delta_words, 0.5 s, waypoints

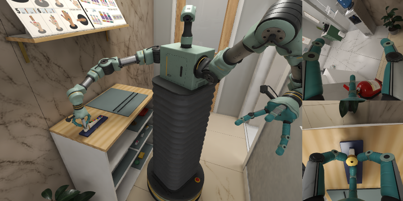R -455 669 803, -1 100 0, -56 -1 83, 26, tips 0 -23 132, 18 10 132, -16 11 130. L 351 340 380, -78 41 -47, -37 30 88, 142, tips 0 82 147, 71 -41 147, -71 -41 147. Base. Camera 732, -1 51 86, 100 1 0

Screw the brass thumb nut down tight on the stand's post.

R down 1 ccw 68 open 1t500500500i500500499m500500500 B500500500
